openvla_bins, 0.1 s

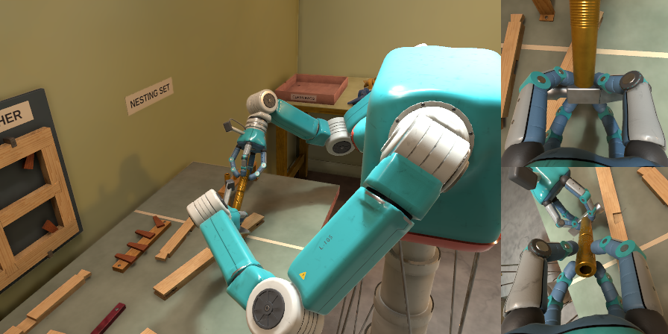R -15 21 1058, -22 94 -26, 15 30 94, 24, tips 0 -19 122, 19 0 122, 0 19 122, -18 0 122. L -50 157 1019, 18 31 93, 84 -55 2, 27, tips 0 21 121, 22 0 122, 0 -20 121, -21 0 121. Base. Camera 1482, -4 -89 -45

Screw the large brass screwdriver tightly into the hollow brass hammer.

128 128 128 137 90 139 75 128 128 128 128 128 128 128 128 128 128 128 128 128 128 128 128 128 128 25 128 128 128 128 128 127 128 128 128 128 129 128 128 128 128
